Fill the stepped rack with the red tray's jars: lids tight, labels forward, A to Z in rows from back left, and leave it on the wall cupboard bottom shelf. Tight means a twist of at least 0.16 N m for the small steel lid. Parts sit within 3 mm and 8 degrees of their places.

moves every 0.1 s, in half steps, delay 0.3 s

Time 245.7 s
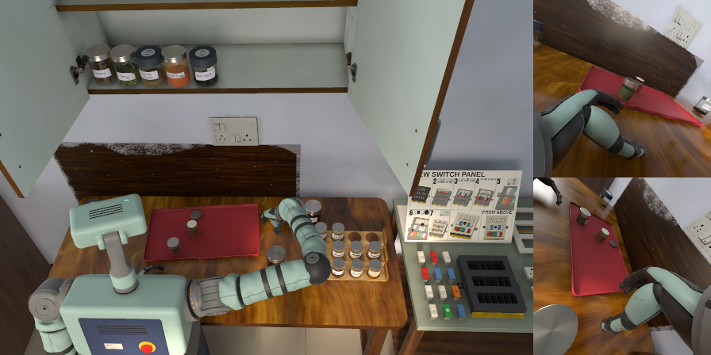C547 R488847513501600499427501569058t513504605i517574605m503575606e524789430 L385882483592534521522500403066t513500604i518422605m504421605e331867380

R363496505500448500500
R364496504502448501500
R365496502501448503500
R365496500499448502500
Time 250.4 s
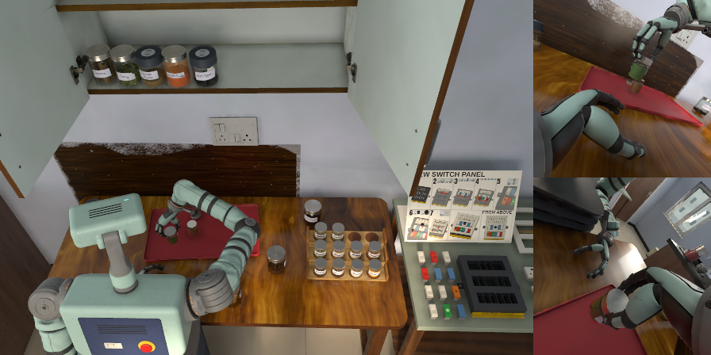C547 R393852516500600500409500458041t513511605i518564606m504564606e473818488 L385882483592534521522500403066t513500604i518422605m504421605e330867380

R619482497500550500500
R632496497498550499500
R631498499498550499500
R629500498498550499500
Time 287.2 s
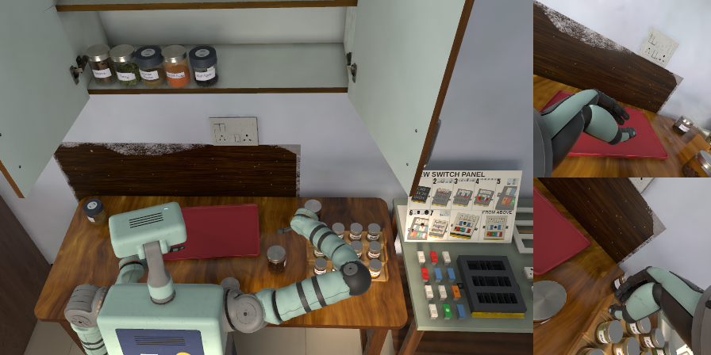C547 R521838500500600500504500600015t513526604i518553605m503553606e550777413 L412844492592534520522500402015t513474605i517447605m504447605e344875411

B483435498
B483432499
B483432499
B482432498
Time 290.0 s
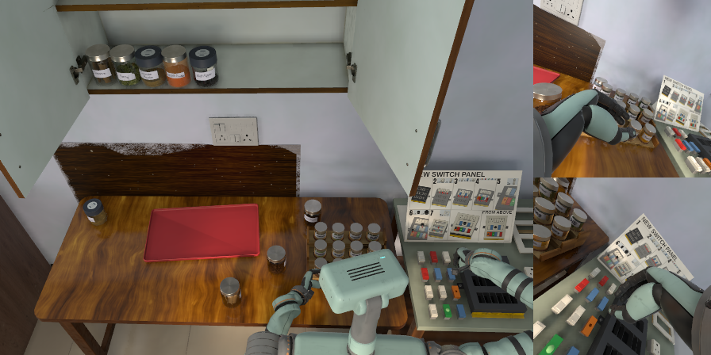C547 R648839459500600500506500600015t513526604i518553605m503553606e678777370 L540844453592534518520500402015t513474605i517447605m504447605e473875373

R499478497e498480499 L499480497e502484501
R497462497502500501500e494454500 L499464497502500501500e499464496
R497448495e489432501 L497450495e497450495
R497444495e486422504 L497444495e498448499
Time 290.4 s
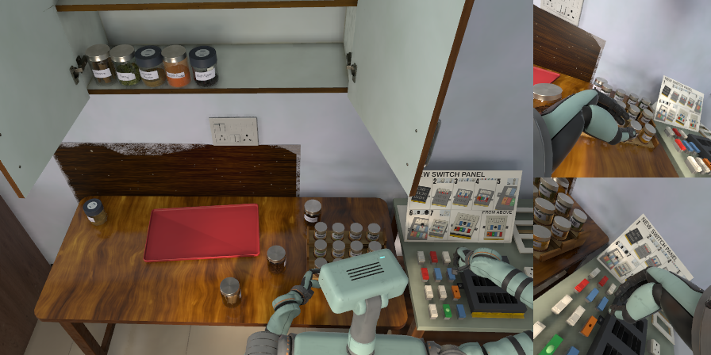C547 R648838459500600500506500600015t513526604i518553605m503553606e678777370 L540843453592534518520500402015t513474605i517447605m504447605e473875373

R497442497501500498500e481414506 L496444499e501450504
R498452499e476412509 L497454501e498452499
R500456500e473412512 L498458499e497454497
R498460499e470412513 L498460499e497454495
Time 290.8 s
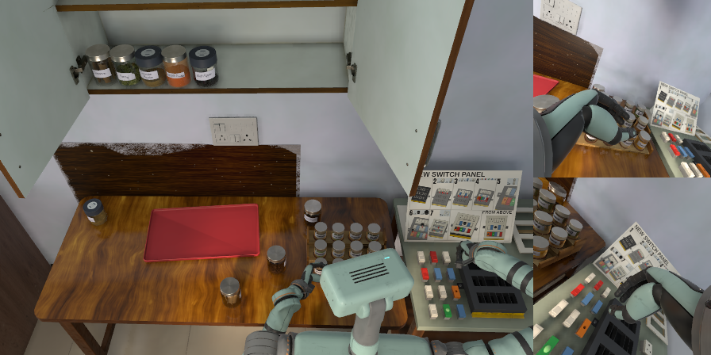C547 R648826458499600501506499600015t513526604i518553605m503553606e677764369 L540832453592534519520501402015t513474605i517447605m504447605e473866373

R498460499e467414517 L498462499e497454495
R499464497e464416520 L498466499e496454492
R499476497498500499500e465426524 L498476499e496458488
R498490499e474456521 L498492499498500499500e496478492
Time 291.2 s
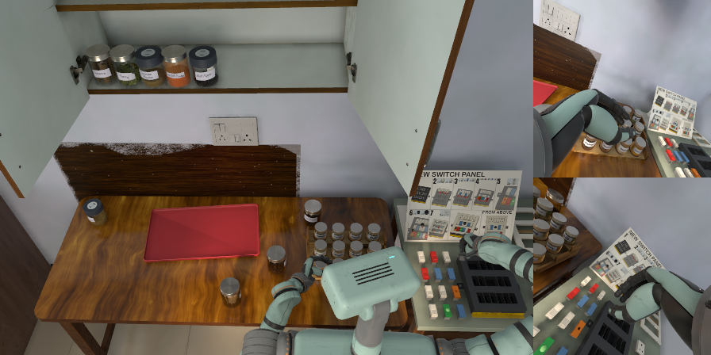C547 R648818459500600501506499600015t513526604i518553605m503553606e671745371 L540824453592534519520501402015t513474605i517447605m504447605e473855372

Re488486511
hold
hold
hold
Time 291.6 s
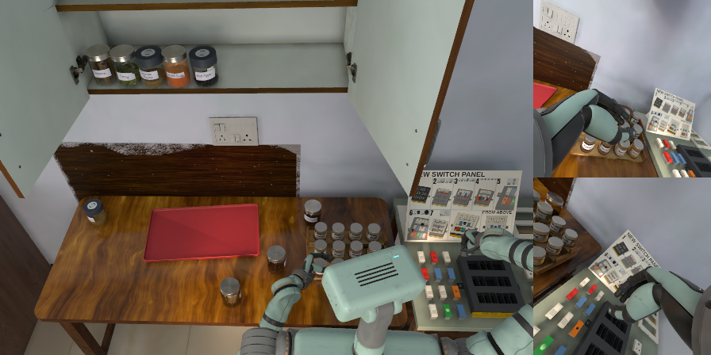C547 R648814459500600500506500600015t513526604i518553605m503553606e664730376 L540819453592534518520500402015t513474605i517447605m504447605e472847370

hold
L501492496503502499500
L508486496506506496500
L518476497511510491500
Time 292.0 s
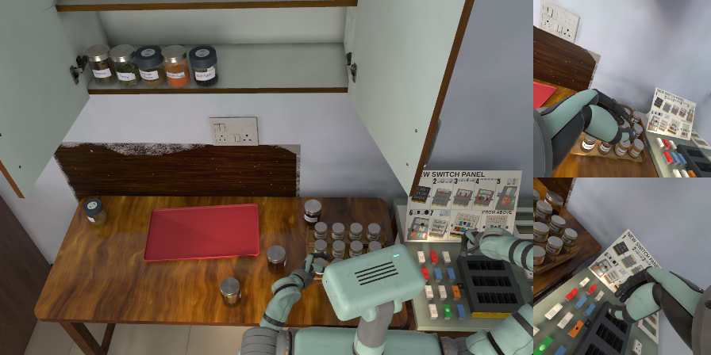C547 R648814459500600500506500600015t513526604i518553605m503553606e664730376 L540819454592534518520500402015t513474605i517447605m504447605e472847370

L527464496517516487500e504500514
L532450492523518480500e505500516
L535438490530520474500e501498521
L532428492535518470500e501496528
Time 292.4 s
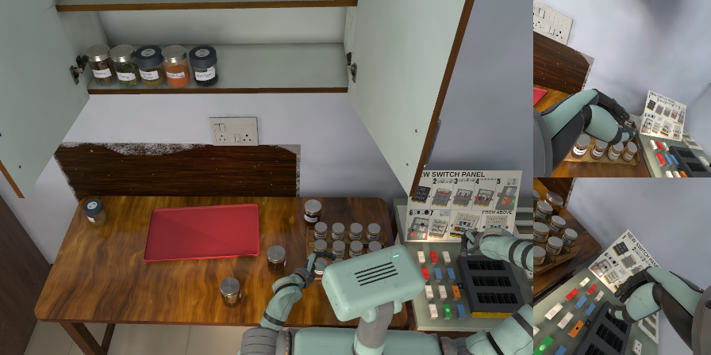C547 R648814459500600500506500600015t513526604i518553605m503553606e664730376 L543816453595529515514505401015t513474605i517447605m504447605e471847372

L523420495537514464500e501494530
L513414500537508459500e501492534
L499412508537498453500e503490537
L482414522533488450500e504490539
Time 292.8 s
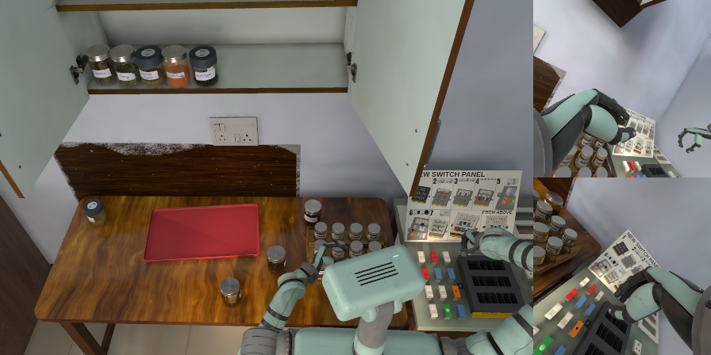C547 R648814459500600500506500600015t513526604i518553605m503553606e664730376 L551801451600507505503527404015t513474605i517447605m504447605e472847376

L467422537525476449500
L455438555514462450500e509488543
L443458570504450455500e513486542
L438486585489440463500e518486540
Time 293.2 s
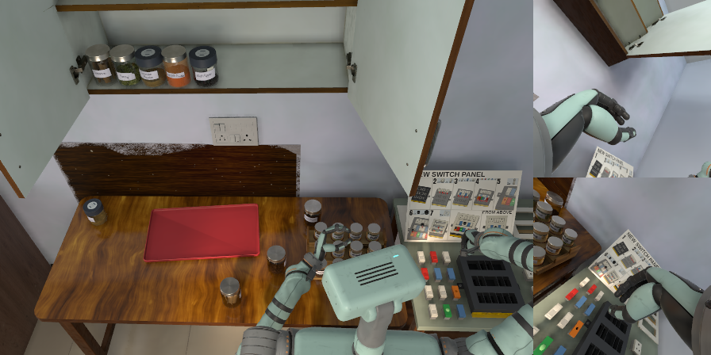C547 R648814459500600500506500600015t513526604i518553605m503553606e664730376 L551784454597476505516546413015t513475605i517447605m504447605e473845384

L436512593477434469500e525486540
L437540595463432479500e528488537
L445564589449434489500e530486535
L453584577436440496500e530486535
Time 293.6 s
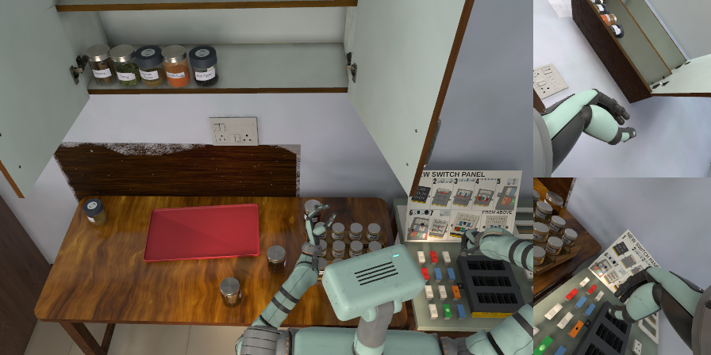C547 R648814459500600500506500600015t513526604i518553605m503553606e664730375 L537775474573446541564534431015t513475605i517447605m504447605e475842394

L464602564428448501500e531484533
L476610547425458505500e530484531
L487610527424468507500e526482530
L497608509423478508500e525484527
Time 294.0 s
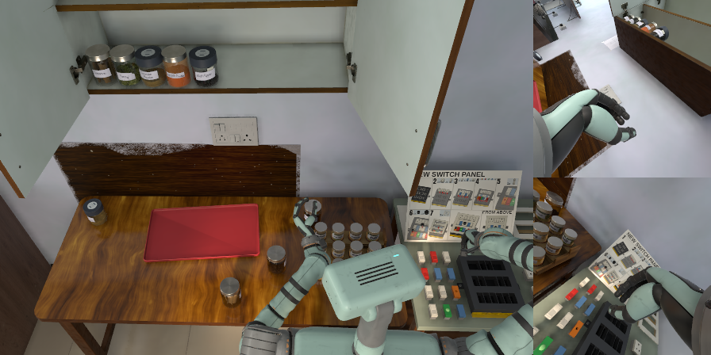C547 R648814459500600500506500600015t513526604i518553605m503553606e664730375 L525789492544463582590510457015t513475605i517447605m504447605e479839401

L504598495428486508500e522484524
L511586487435492506500e520486521
L513572481444496505500e517486518
L511558478453500503500e514488515
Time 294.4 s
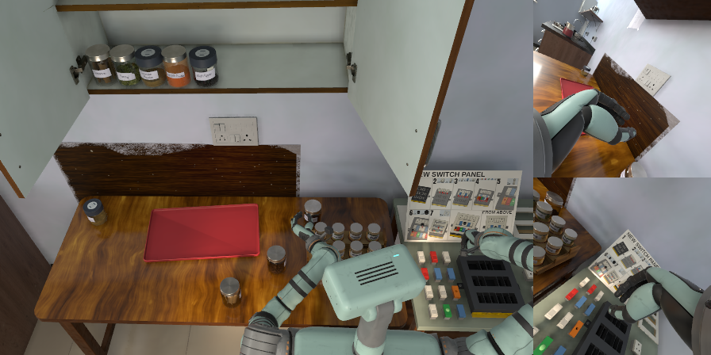C547 R648814459500600500506500600015t513526604i518553605m503553606e664730375 L521816500521517596598497479015t513475605i517447605m504447605e484835407

L511540480461502502500e511490512
L508526484473502499500e510494509
L503514491485502499500e504496506
L501502496
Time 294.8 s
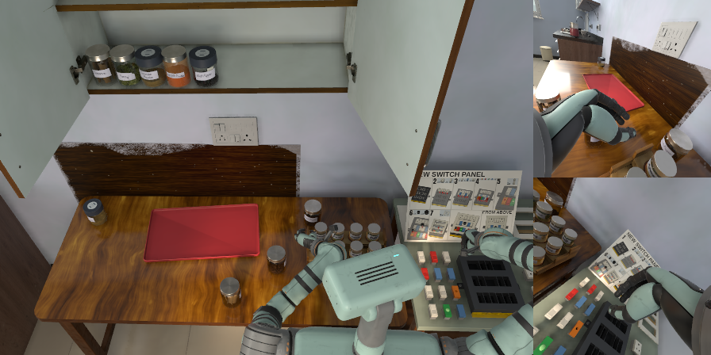C547 R648814459500600500506500600015t513526604i518553605m503553606e664730375 L525836495516559579599493485015t513475605i517447605m504447605e488833411

hold
hold
hold
hold
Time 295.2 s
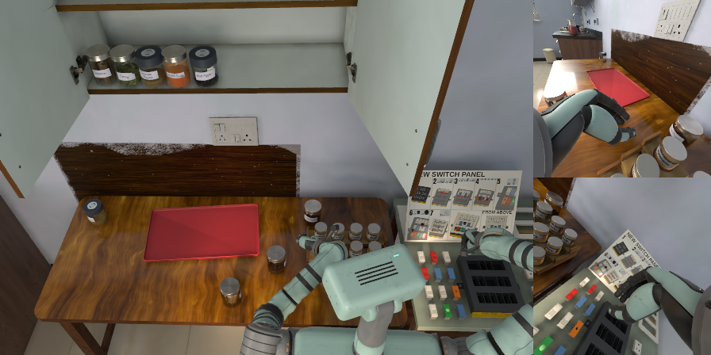C547 R648814459500600500506500600015t513526604i518553605m503553606e664730375 L526839494517566573598492484015t513475605i517447605m504447605e489832412

hold
R499496497501500503500
R501492498504500506500
R504486501511498512500
R508482503517498518500e524522472
R509476503522498522500e528528465
R509472505529496526500e535544457
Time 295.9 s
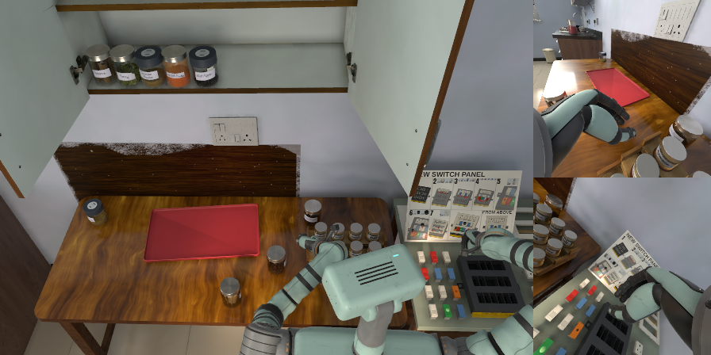C547 R649813459498600502506498600015t513526604i518553605m503553606e665731374 L526839494517566573598492484015t513475605i517447605m504447605e489832412

R510470508538498532500e541562452 L497498497
R511468510545498536500
R511466512551500538500e538594454
R508468515558504540500e532610462 Le501500503
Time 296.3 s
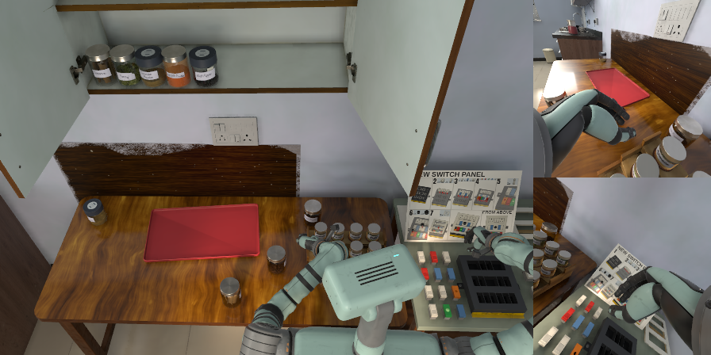C547 R650810461484597515505485599015t513526604i518553605m503553606e672739366 L526839494517566573598492484015t513475605i517447605m504447605e489832412

R504470518562510542500e523630474
R499474523563516544500
R491482527563522546500
R479492531558528547500e474666527
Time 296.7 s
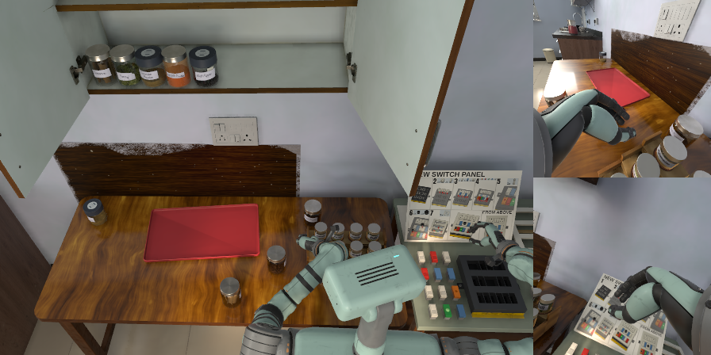C547 R652803465459578547514454588015t513525604i518553605m503553606e681759355 L526839493517566573598492484015t513475605i517447605m504447605e489832412

R467504536549532548500e455658548
R453514541537536548500e434650565
R438526547522538549500e415636577
R424536553506538546500e398616586
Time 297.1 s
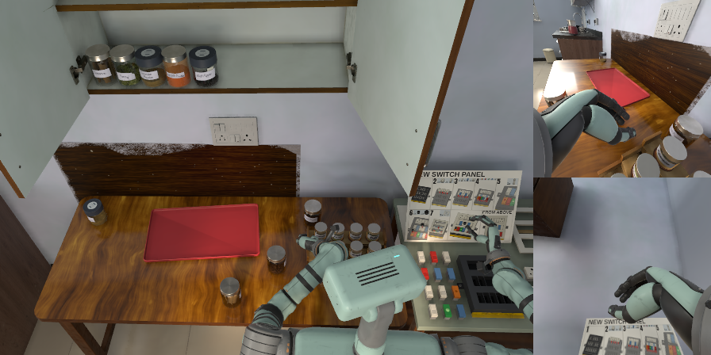C547 R651797472449531580544429555015t513525604i518553605m503553606e680793356 L526839493517566573598492484015t513475605i517447605m504447605e489832412

R411546553488536542500e386594589
R404556548470534539500e381572585
R405564538456532536500e380554576
R417570523447528533500e384536563
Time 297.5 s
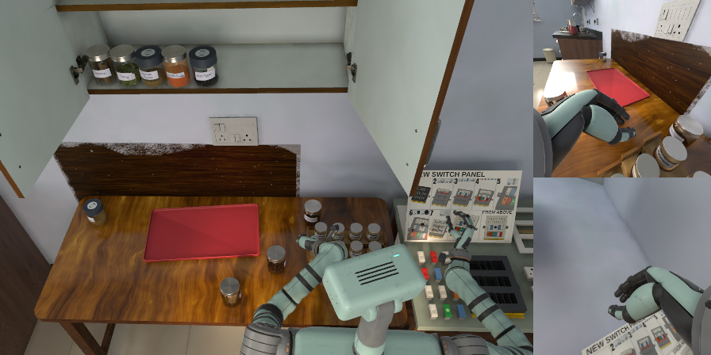C547 R639802485473495596582447520015t513525604i518553605m503553606e662822373 L526839494517566573598492484015t513475605i517447605m504447605e489832412

R429572506441524531500e398524548
R439570493444518530500
R447564487449512525500
R451552482455506523500
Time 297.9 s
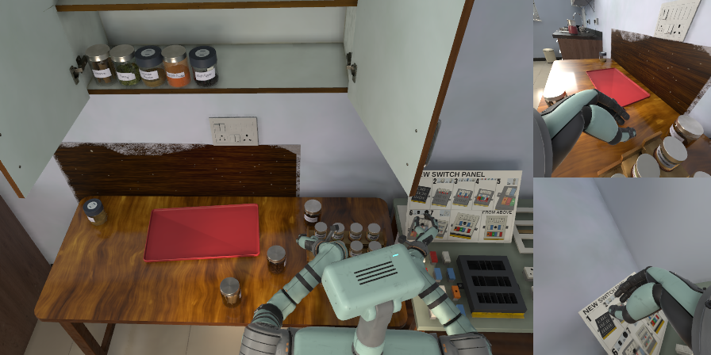C547 R620817494496520598597477508015t513525604i518553605m503553606e636835389 L526839494517566573598492484015t513475605i517447605m504447605e489832412

R456542481464502520500
R465528484474500515500
R477516488482500511500
R488506492490500505500
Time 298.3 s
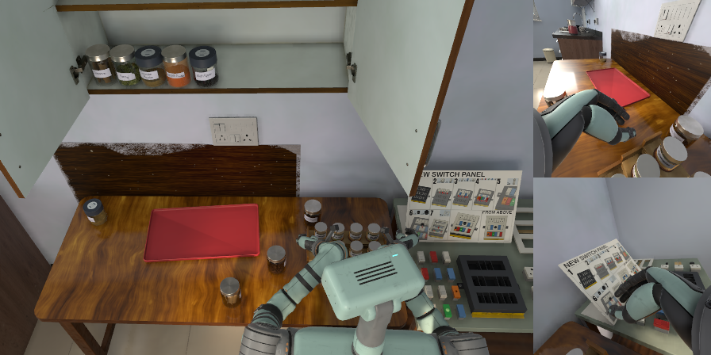C547 R607833491497555583600499504015t513525604i518553605m503553606e619838394 L526839494517566573598492484015t513475605i517447605m504447605e489832412

hold
hold
hold
hold
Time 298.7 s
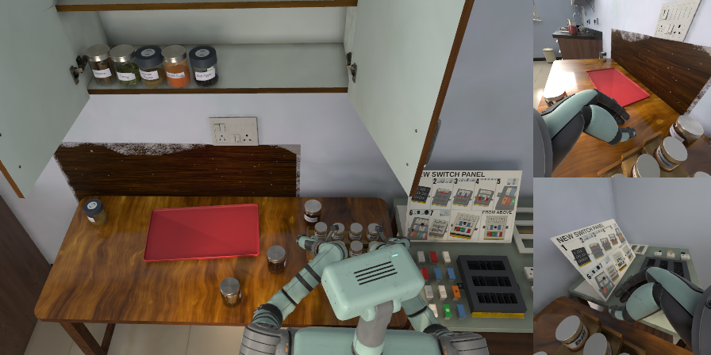C547 R601839489492566575600508503015t513525604i518553605m503553606e614838396 L526839494517566573598492484015t513475605i517447605m504447605e489832412

R501498498
R503498499
hold
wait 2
L491476489518504510500e475498500
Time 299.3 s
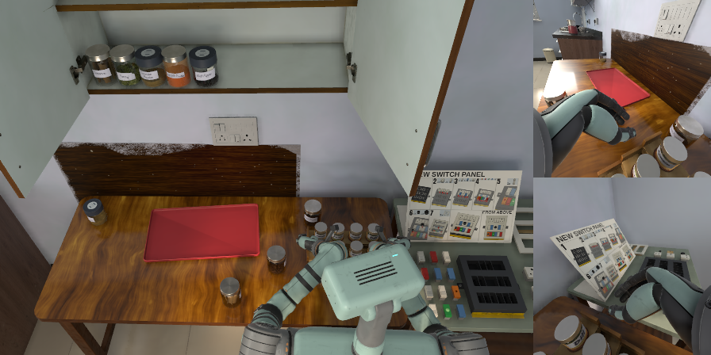C547 R602839489492566574600508503015t513525604i518553605m503553606e615838396 L526839494517566573598492484015t513475605i517447605m504447605e489832412

L482456477535510520500e453504491
L476448471546514528500e441510481
L475442468553516530500
L473438468557518531500
L472438470556518533500
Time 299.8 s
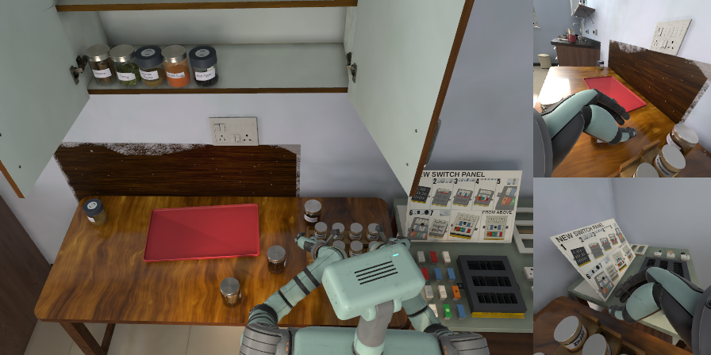C547 R602839489492566574600508503015t513525604i518553605m503553606e615837396 L524835492515560579598499482015t513475605i517447605m504447605e483832411

L472438470556518533500
L472438470557518531500
L472438470557518531500e424460500
L473440472555518531500e429454504
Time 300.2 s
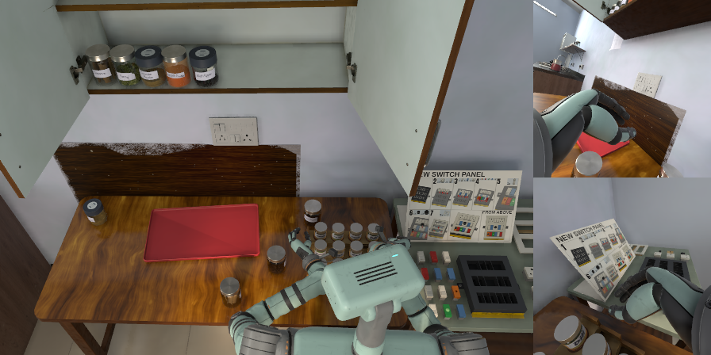C547 R602839489492566574600508503015t513525604i518553605m503553606e615838396 L518820486517525595590535475015t513475605i517447605m504447605e467833406

L477444475550516527500e440456503
L480452479542512525500e453460503
L487472487527508515500
hold
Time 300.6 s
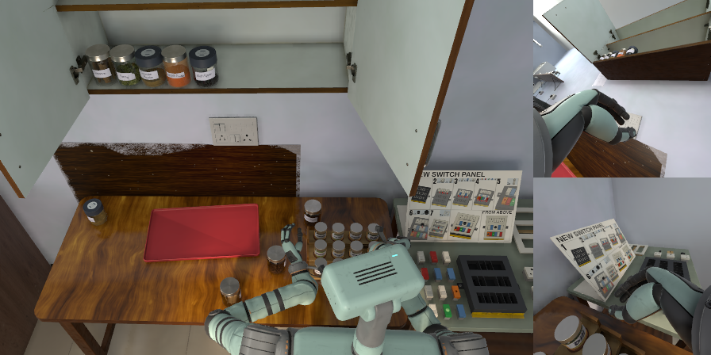C547 R602839489492566574600508503015t513525604i518553605m503553606e615838396 L513808480527494596578561482015t513475605i517447605m504447605e451825405

hold
hold
hold
L501496498
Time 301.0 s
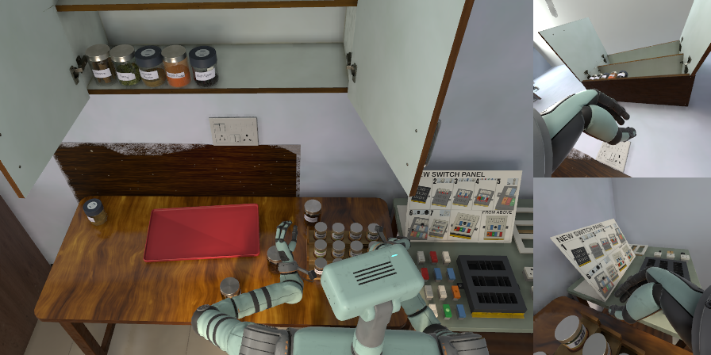C547 R602839489493566574600508503015t513525604i518553605m503553606e615837396 L509800476537475590567574494015t513475605i517447605m504447605e444820405

L503494499
hold
hold
L501496496
hold
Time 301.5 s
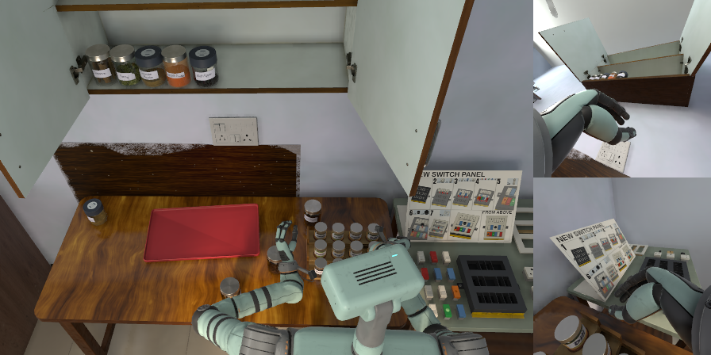C547 R602839489492566574600508503015t513525604i518553605m503553606e615838396 L510800477537475590567574494015t513475605i517447605m504447605e444820405

R500500500 L503500499498498499500
R499516508e510494508 L506516506488496492500
R501536517e519490513 L512534515475492486500
R501558528499500502500e511492512 L520550521465488480500
R501568534e509488518 L523560525456484475500
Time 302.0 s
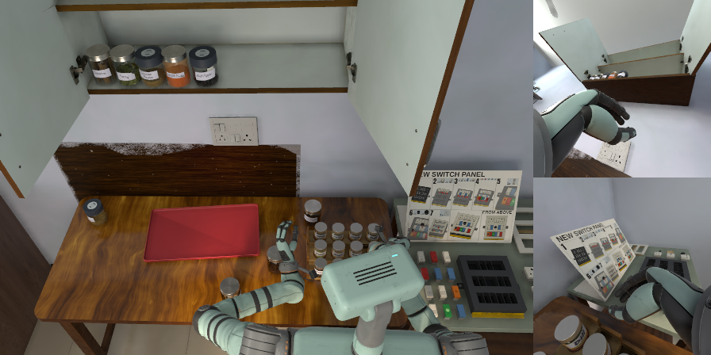C547 R601840489493566574600508503015t513525604i518553605m503553606e615837396 L510800477535476590568573493015t513475605i517447605m504447605e444820405

R501558528e505488516 L523564526451484471500
R500540519e497494509 L523562526451484471500
R499520508e494498504 L521560526451484471500
Re498498499 L520562528451484471500
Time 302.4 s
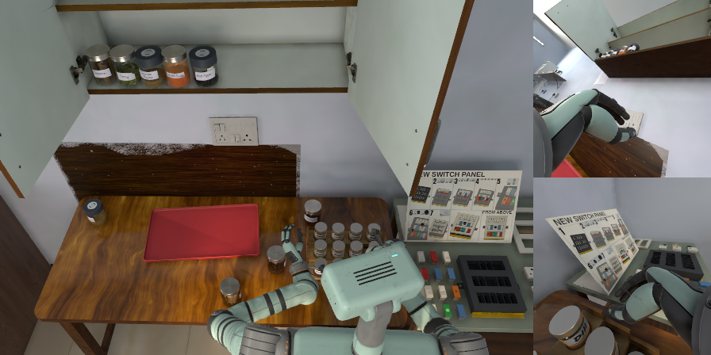C547 R602853496493567574600508503015t513525604i518553605m503553606e617835399 L514813483524498597581556482015t513475605i517447605m504447605e454828405

L520562530450484473500
L522562530448484472500
L522562530449484470500
L520564530452484472500
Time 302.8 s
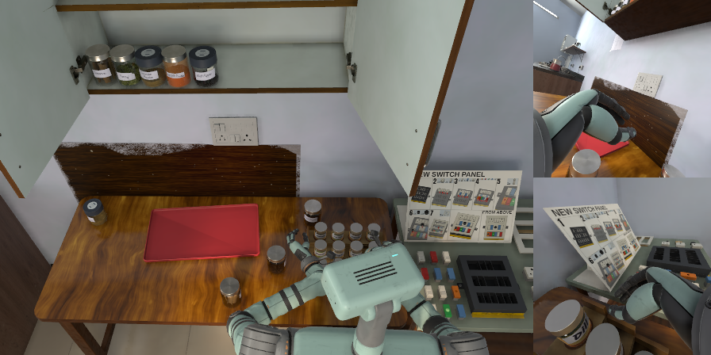C547 R601857498492567574600508503015t513525604i518553605m503553606e617834400 L518829490515530594593529476015t513475605i517447605m504447605e468833407

L519566532459488476500
L519566532468492481500
L515556524482496490500
L510540516e522492509
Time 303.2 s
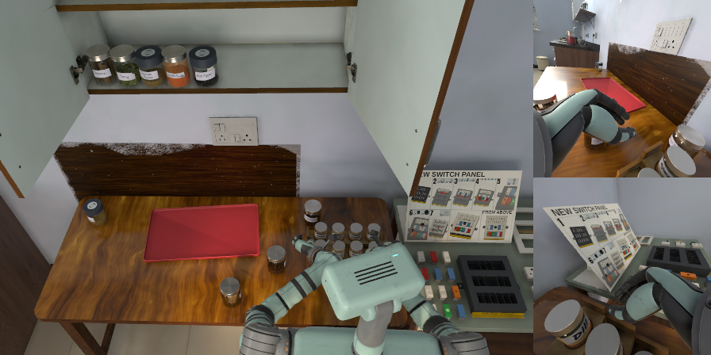C547 R602858498492567574600508503015t513525604i518553605m503553606e617834400 L522843496513556582598503482015t513475605i517447605m504447605e482832411

L504518508
L500502500
L499498497500500500500
hold
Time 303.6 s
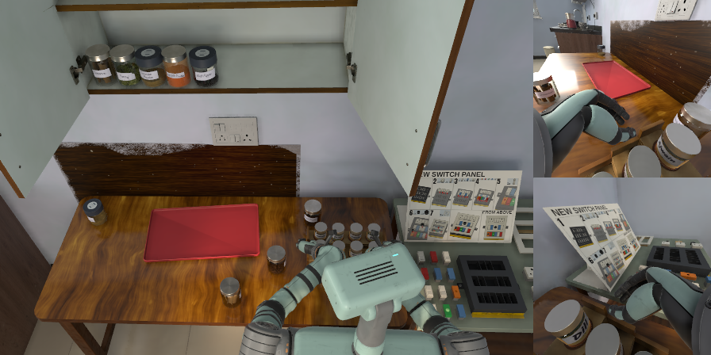C547 R602858498492567574600508503015t513525604i518553605m503553606e617834400 L526857502515567573599492486015t513475605i517447605m504447605e490830414

R499500497 L498500499
R499518497 L500516500
R500538500500498500500 L500536500
R500548500e505498504 L499548497
R499550497e508494507 L499550497
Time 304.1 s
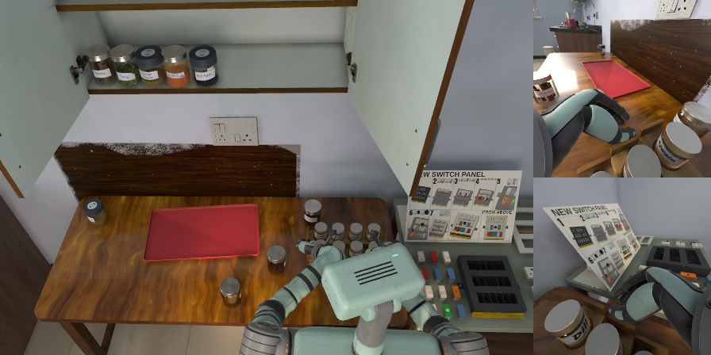C547 R601858498492567574600508503015t513525604i518553605m503553606e617834400 L526858502516567573599492486015t513475605i517447605m504447605e491830414

R501544496 L499544497
R501538498 L499538497
R499530497 L499530496
R499520497t500501500i500499500m500496499 L499520497t500496500i500503500m500503500
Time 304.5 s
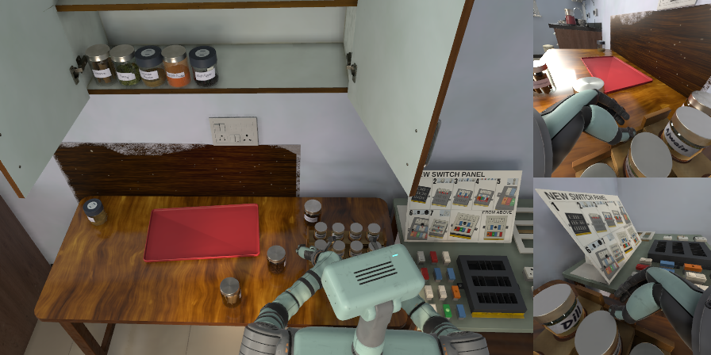C547 R601868498492567574600508504015t513526604i518553605m503553606e617834400 L526868502515567573599492486015t513475605i517447605m504447605e493831412

R499508497t500504500i500496500m500494499 L501508498t500494500i500505500m500505500
Rm500494500 Lt500494500i500506500m500505500
R497496497i500496500m500495500 L503496499t500494500i500506500m500505500
Ri500496500m500495500 Lt500500499i500506500m500505500
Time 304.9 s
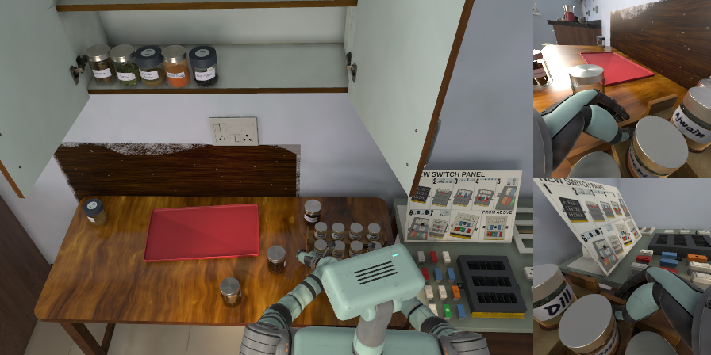C547 R601876498491567574600508504015t513526604i518553605m503553606e615835400 L526876502515567573599492486014t513474605i517447605m504447605e496832411

Rt500498500i500496500m500500499 L501496498t500493498i500505498m500502499
R498498499t499500500i500499500m500498499 Lt502479491i499514493m500507496
Rt501513496i499493497m500494497 Lt504468483i499521488m501510493
Rt503526489i499485492m501489495 Lt505466480i499523487m501512493
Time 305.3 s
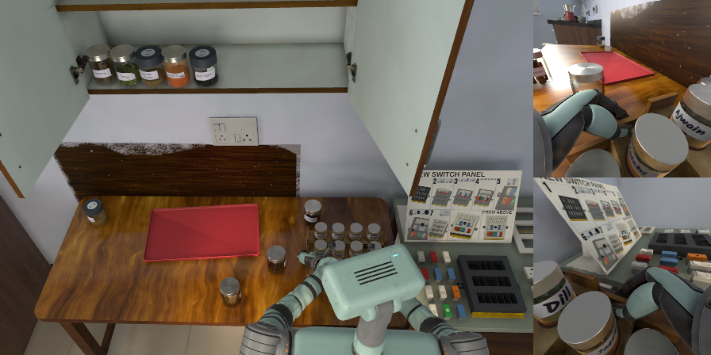C547 R601876498491567574600508504007t513529604i518549605m503548606e615835400 L526876502515567573599492486005t513470605i517452606m503451606e496832412

Rt505532482i499479488m501487493
R497496497502500501500t504531483i498480489m501487493 Lt505467481
Rm500487493
R499494497
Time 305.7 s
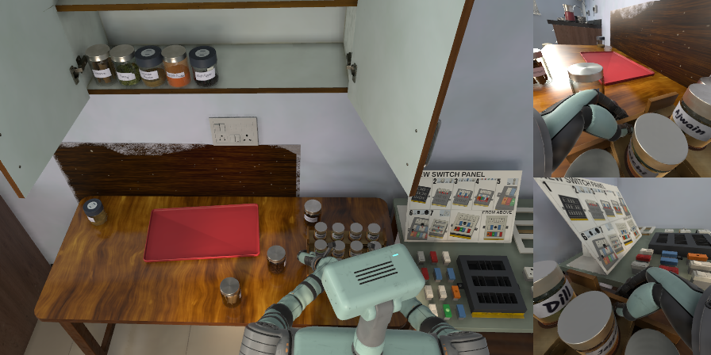C547 R601876498491567574600508504004t513530604i518547605m503547605e614835400 L526876502515567573599492486002t513468604i517453605m504453605e497832412

hold
hold
R499484497 L501484496
R497472497 L501474496
R496464499 L501466498
